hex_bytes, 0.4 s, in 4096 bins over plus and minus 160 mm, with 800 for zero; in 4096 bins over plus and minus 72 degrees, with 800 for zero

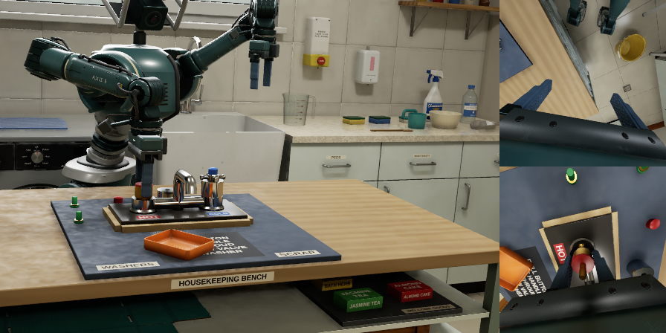R -207 374 1513, -1 100 0, -39 0 92, 37. L 42 181 2053, 0 100 0, 31 0 95, 110. Base. Camera 458, 1 20 98, 100 -6 0

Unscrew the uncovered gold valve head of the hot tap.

8078017FC8017F82CFFF0800800800800800800000800800800
